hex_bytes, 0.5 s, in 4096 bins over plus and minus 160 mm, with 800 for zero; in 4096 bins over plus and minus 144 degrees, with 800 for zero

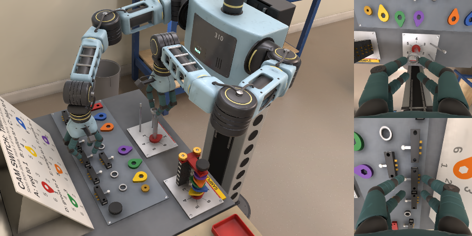R -218 828 776, 0 100 0, -84 0 -54, 32, tips 19 -24 131, 19 24 131, -19 25 131, -19 -24 131. L 11 716 877, 0 100 0, -55 0 83, 21, tips 19 19 131, 19 -19 132, -19 -15 130, -19 16 131. Camera 887, 6 65 75, 100 -9 0

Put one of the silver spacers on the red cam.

7FF800800800800800B578008008008008008008008008008008008007B584682F7FD802808F0D800800800800800800800800800800800800
